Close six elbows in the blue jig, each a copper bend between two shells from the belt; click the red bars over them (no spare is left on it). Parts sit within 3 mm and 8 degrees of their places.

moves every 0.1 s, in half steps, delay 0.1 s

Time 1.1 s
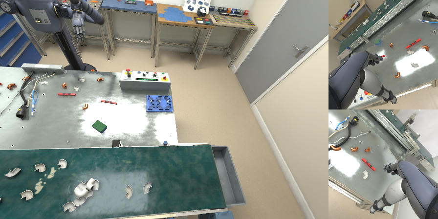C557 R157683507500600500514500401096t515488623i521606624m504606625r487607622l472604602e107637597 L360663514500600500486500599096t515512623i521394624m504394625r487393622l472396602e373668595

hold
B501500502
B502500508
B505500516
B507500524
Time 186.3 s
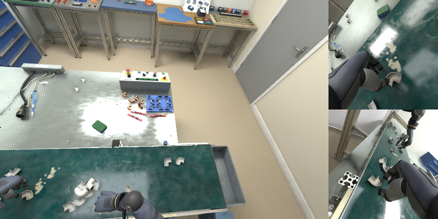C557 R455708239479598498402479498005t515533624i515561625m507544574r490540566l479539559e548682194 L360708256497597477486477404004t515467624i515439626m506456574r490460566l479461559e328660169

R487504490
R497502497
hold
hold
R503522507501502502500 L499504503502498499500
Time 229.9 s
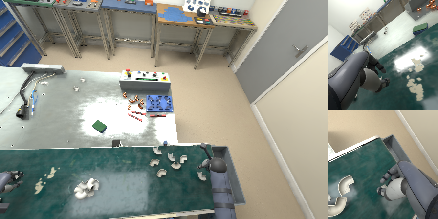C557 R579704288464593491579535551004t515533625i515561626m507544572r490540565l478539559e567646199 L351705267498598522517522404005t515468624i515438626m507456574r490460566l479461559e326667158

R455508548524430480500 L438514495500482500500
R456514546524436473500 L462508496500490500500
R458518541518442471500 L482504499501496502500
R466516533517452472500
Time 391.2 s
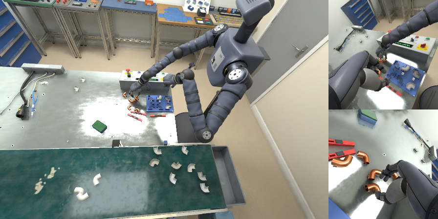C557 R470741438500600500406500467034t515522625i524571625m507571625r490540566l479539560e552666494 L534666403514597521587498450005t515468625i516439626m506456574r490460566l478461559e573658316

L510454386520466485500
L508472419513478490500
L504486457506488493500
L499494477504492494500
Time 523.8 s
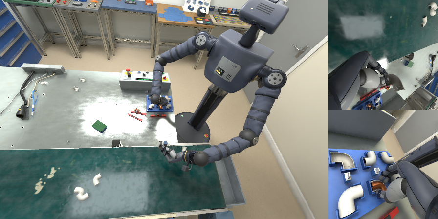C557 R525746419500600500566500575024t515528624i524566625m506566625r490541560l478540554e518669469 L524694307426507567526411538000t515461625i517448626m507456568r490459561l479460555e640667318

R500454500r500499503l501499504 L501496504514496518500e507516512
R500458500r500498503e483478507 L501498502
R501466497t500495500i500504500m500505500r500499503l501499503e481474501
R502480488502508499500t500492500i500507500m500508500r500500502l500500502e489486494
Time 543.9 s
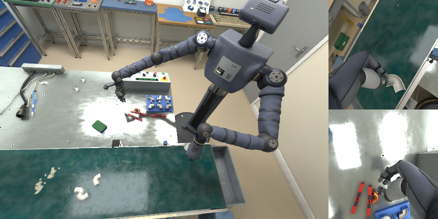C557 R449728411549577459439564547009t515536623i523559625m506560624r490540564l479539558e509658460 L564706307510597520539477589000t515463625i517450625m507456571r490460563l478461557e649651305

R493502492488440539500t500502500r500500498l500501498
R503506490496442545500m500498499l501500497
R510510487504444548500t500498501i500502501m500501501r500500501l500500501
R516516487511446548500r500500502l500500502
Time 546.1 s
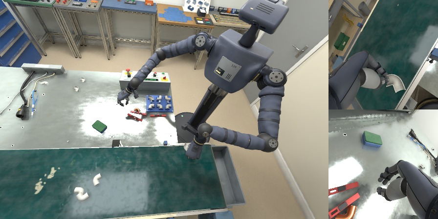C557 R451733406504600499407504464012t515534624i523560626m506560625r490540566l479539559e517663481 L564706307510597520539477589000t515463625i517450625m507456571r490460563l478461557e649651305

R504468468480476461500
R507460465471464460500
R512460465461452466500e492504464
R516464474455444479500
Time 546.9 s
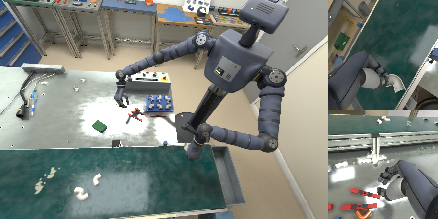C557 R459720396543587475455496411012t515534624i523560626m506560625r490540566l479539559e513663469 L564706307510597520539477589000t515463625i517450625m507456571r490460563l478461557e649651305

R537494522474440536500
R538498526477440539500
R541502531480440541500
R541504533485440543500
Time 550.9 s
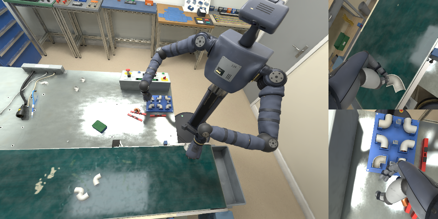C557 R487735433451575545575562479034t515523624i523571626m506571626r490540566l479539559e518663483 L564706307510597520539477589000t515463625i517450625m507456571r490460563l478461557e649651305

R467492483489564532500
R467492483489564530500
R467492483488564529500
R467492483486564529500
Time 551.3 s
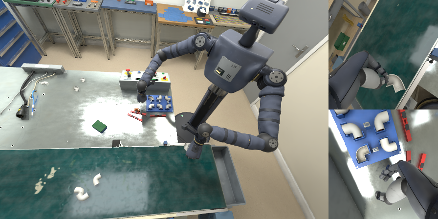C557 R479734430461568562538574444034t515523624i523571626m506571626r490540566l479539559e519666481 L564706307510597520539477589000t515463625i517450625m507456571r490460563l478461557e649651305

R465490484483564528500
R465492484483564526500
R467492483482564525500
R467492483480564525500
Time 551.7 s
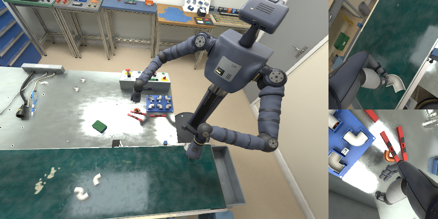C557 R473732427480570569491568428034t515523624i523571626m506571626r490540566l479539559e520668478 L564706307510597520539477589000t515463625i517450625m507456571r490460563l478461557e649651305

R466494486480564525500
R467494487477562524500
R465492488475562523500
R465492493475564523500
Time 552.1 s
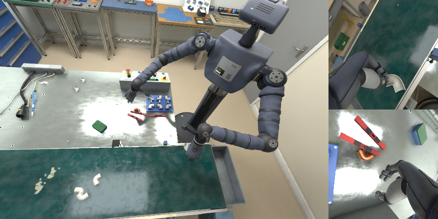C557 R466731423499580561445550434034t515523624i523571626m506571626r490540566l479539559e522671476 L564706307510597520539477589000t515463625i517450625m507456571r490460563l478461557e649651305

R465492495475562523500
R466490496472562522500
R466490496470562523500
R467492498470562523500
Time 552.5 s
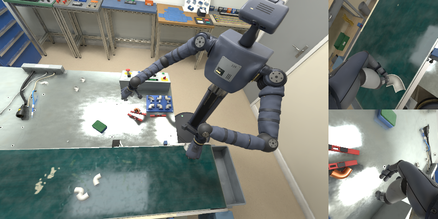C557 R458729421510591540412527462034t515523624i523571626m506571626r490540566l479539559e525674474 L564706307510597520539477589000t515463625i517450625m507456571r490460563l478461557e649651305

R468492500470560521500
R467492503470558521500
R471494503471554520500
R477494501474546517500
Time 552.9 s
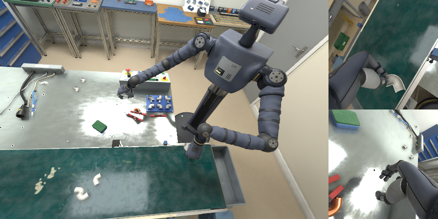C557 R451728420507599513400507502034t515523624i523571626m506571626r490540566l479539559e529679471 L564706307510597520539477589000t515463625i517450625m507456571r490460563l478461557e649651305

R483496500484532513500
R489498500490520508500
hold
hold
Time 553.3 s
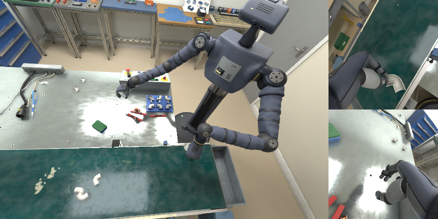C557 R447727420500600500403501523034t515523624i523571626m506571626r490540566l479539559e532681468 L564706307510597520539477589000t515463625i517450625m507456571r490460563l478461557e649651305

hold
R500498500e494494507
Re479480523
Re469466534
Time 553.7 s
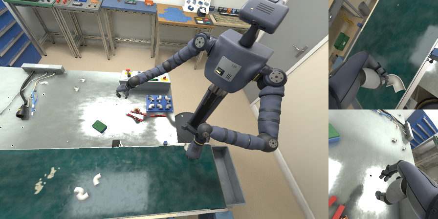C557 R447727420500600500403500523034t515523624i523571626m506571626r490540566l479539559e531681469 L564706307510597520539477589000t515463625i517450625m507456571r490460563l478461557e649651305

Re465460536
Re465460531
Re467458526
Re468456522
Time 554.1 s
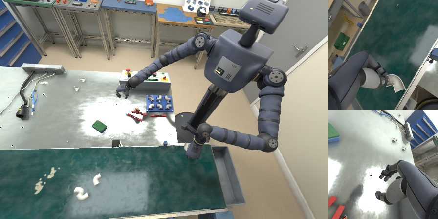C557 R447727420500600500403500523034t515523624i523571626m506571626r490540566l479539559e524673476 L564706307510597520539477589000t515463625i517450625m507456571r490460563l478461557e649651305

Re469456519
Re469458515
Re480470508
hold
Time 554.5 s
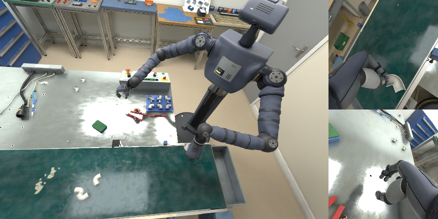C557 R447727420500600500403500523034t515523624i523571626m506571626r490540566l479539559e517664480 L564706307510597520539477589000t515463625i517450625m507456571r490460563l478461557e649651305

hold
hold
R502498499498508501500
R502494495498520501500
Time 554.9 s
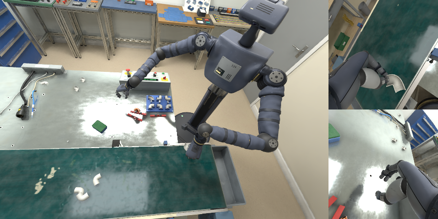C557 R447727420500600500403500524034t515523624i523571626m506571626r490540566l479539559e516662480 L564706307510597520539477589000t515463625i517450625m507456571r490460563l478461557e649651305

R506488487497534499500
R507484484495548498500
R508482482493562499500
R511478478493570499500
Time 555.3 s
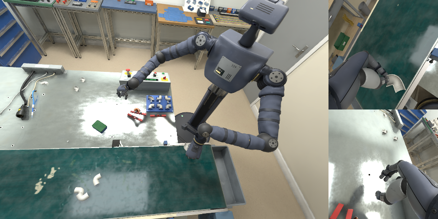C557 R448724417501600496415503552034t515523624i523571626m506571626r490540566l479539559e516665474 L564706307510597520539477589000t515463625i517450625m507456571r490460563l478461557e649651305

R512476476492572501500e494508427
R514478477492572501500e495502429
R514480477492574501500e499502427
R518480475492574501500e501500428
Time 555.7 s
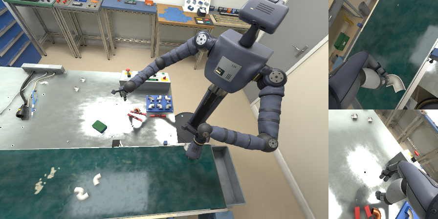C557 R451719412496599490455508589034t515523624i523571626m506571626r490540566l479539559e516667458 L564706307510597520539477589000t515463625i517450625m507456571r490460563l478461557e649651305

R523482476492572501500e504496434
R527488476492572501500e506494439
R534504478493572499500e496486458
R542524481494568496500e486478482
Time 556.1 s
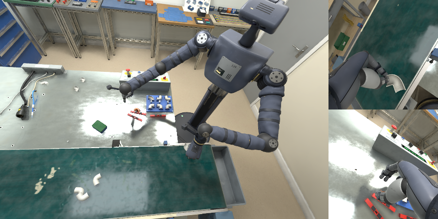C557 R456716406489598487509514599034t515523624i523571626m506571626r490540566l479539559e516667444 L564706307510597520539477589000t515463625i517450625m507456571r490460563l478461557e649651305

R553556494501546491500e501498491
R562584505505520485500e520522492
R562592514510492483500
R552578516514472486500
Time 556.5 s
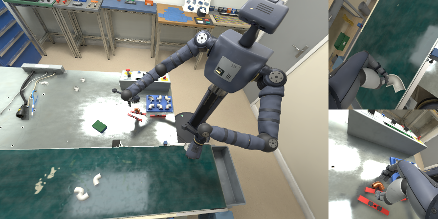C557 R468730405493599492537510592034t515523624i523571626m506571626r490540566l479539559e517667440 L564706307510597520539477589000t515463625i517450625m507456571r490460563l478461557e649651305

R538554513511472491500
R523532508509480496500
R509516505
hold
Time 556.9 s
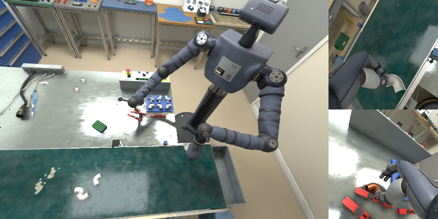C557 R476741408500600500520500598034t515523624i523571626m506571626r490540566l479539559e522672440 L564706307510597520539477589000t515463625i517450625m507456571r490460563l478461557e649651305

hold
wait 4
R499498498
hold
hold
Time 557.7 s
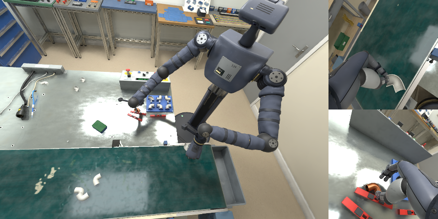C557 R476741408500600500520500598034t515523624i523571626m506571626r490540566l479539559e522672440 L564706307510597520539477589000t515463625i517450625m507456571r490460563l478461557e649651305

hold
R503520512500494500500
R504538520499488498500
R502536514
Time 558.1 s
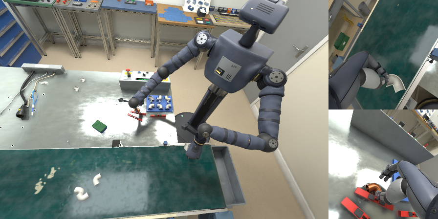C557 R476744410500600500517500599034t515523624i523571626m506571626r490540566l479539559e522673441 L564706307510597520539477589000t515463625i517450625m507456571r490460563l478461557e649651305

R501524504
R502514499
R500508500
R500506500
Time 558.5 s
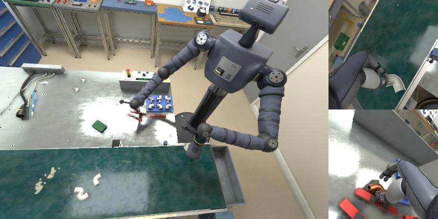C557 R476749411501600500515500599034t515523624i523571626m506571626r490540566l479539559e523674440 L564706307510597520539477589000t515463625i517450625m507456571r490460563l478461557e649651305

hold
R501502504
R502500506
R502500510
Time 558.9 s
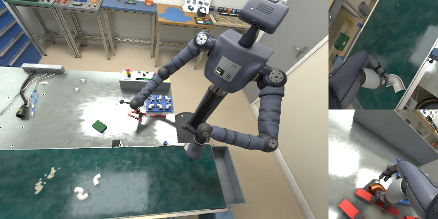C557 R476750411501600500515500599034t515523624i523571626m506571626r490540566l479539559e524674440 L564706307510597520539477589000t515463625i517450625m507456571r490460563l478461557e649651305

R501500508
R500504504
R500508500
R500506496
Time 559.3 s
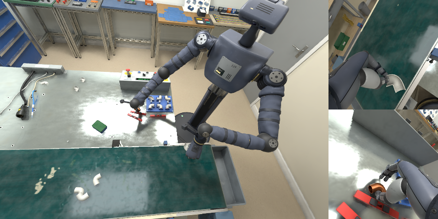C557 R476750413501600500515500599034t515523624i523571626m506571626r490540566l479539559e524674442 L564706307510597520539477589000t515463625i517450625m507456571r490460563l478461557e649651305

R500504496t500504500i500494500m500495500
R499502498t500511500m500489500
Ri500493500m500494500
Rt500505500i500494500m500494500
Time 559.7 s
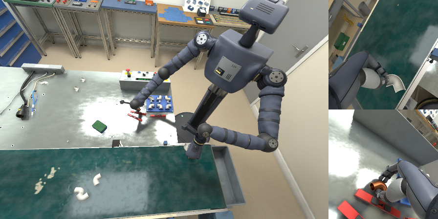C557 R476751412501600500515500599021t515529625i523566626m506564626r490540566l479539559e524674440 L564706307510597520539477589000t515463625i517450625m507456571r490460563l478461557e649651305

Rt500500499i500498499m500498499
Rt500504498i500497498m500496498r500500498l500500499
Rt500506498i500499499r500500497l501500497
Ri500499500
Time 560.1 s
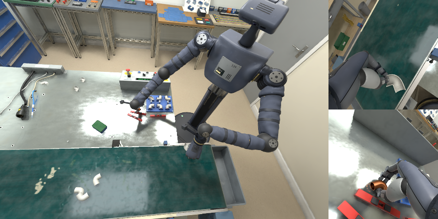C557 R476751412501600500515500599017t515530624i524562625m506562625r490540565l479539559e524674440 L564706307510597520539477589000t515463625i517450625m507456571r490460563l478461557e649651305

Rr500500497l501500497
Ri500498500r500500497
Rl500501498
hold
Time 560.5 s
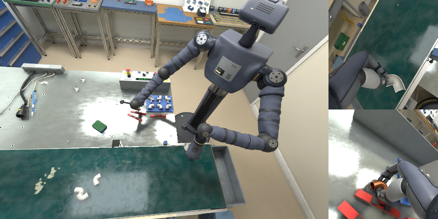C557 R476751412501600500515500599017t515531624i524563625m506562625r491540561l479539555e524674440 L564706307510597520539477589000t515463625i517450625m507456571r490460563l478461557e649651305

R500496500500498500500t501505499i499498499r499501499l500501499
R496478500497494497500
R490460497491486493500
R474458495478470483500
R460464492466454475500
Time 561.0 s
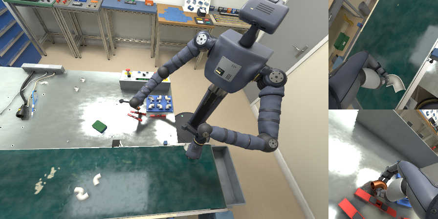C557 R475747411503600496509503599017t516531624i523563625m506562625r490541560l479540554e523674444 L564706307510597520539477589000t515463625i517450625m507456571r490460563l478461557e649651305

R450468488460444475500
R447474487459440478500
R446478489460438486500e473470530
R448480489461436494500
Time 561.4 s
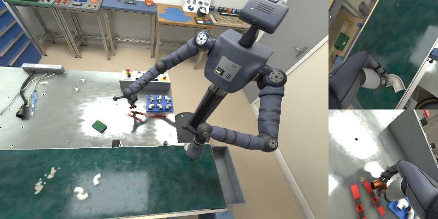C557 R466739408527593475473532591017t516531624i523563625m506562625r490541560l479540554e517669452 L564706307510597520539477589000t515463625i517450625m507456571r490460563l478461557e649651305

R453482491466432501500
R458484493469432508500
R466488496474432517500
R474492500480432525500
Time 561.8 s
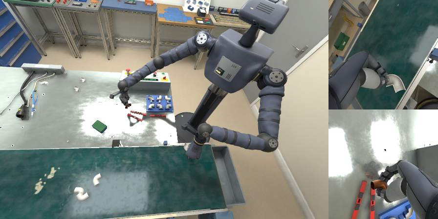C557 R456735406543585470435552555017t516531624i523563625m506562625r490541560l479540554e513664457 L564706307510597520539477589000t515463625i517450625m507456571r490460563l478461557e649651305

R482494503485434532500
R488494507492436538500
R495498509500440543500
R502500510505444545500
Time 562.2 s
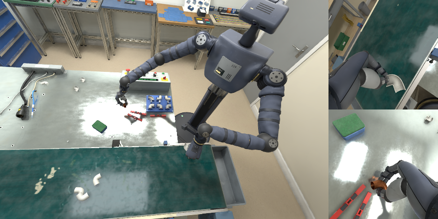C557 R451734407535592481408538509017t516531624i523563625m506562625r490541560l479540554e515664469 L564706307510597520539477589000t515463625i517450625m507456571r490460563l478461557e649651305

R506502509511450543500
R506502509511460539500t499505499r500501499
R504502505509472529500
R501502504507484517500e500494515
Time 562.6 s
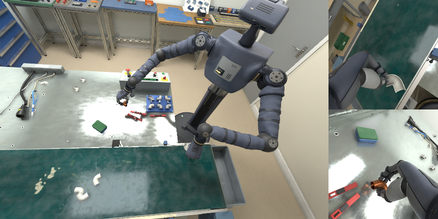C557 R450734409508600496404507474017t515531624i523563625m506562625r490541560l479540554e517664480 L564706307510597520539477589000t515463625i517450625m507456571r490460563l478461557e649651305

R501500502503494507500
hold
hold
hold
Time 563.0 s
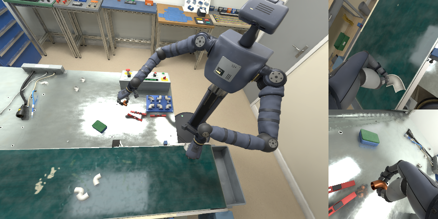C557 R450734410500600500406500467017t515531624i523563625m506562625r490542559l479540554e517663482 L564706307510597520539477589000t515463625i517450625m507456571r490460563l478461557e649651305

hold
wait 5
R500494496497496493500
R501488487495492483500
R502478478490486470500
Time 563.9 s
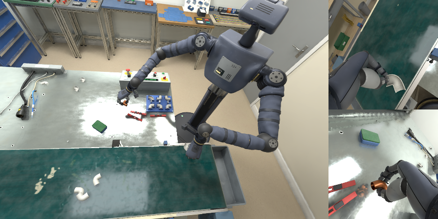C557 R451734409503600499406502466017t515531624i523563625m506562625r490542559l479540554e517663482 L564706307510597520539477589000t515463625i517450625m507456571r490460563l478461557e649651305

R504468468482478460500
R507462463471464460500
R511460463460452464500
R517464472455446479500
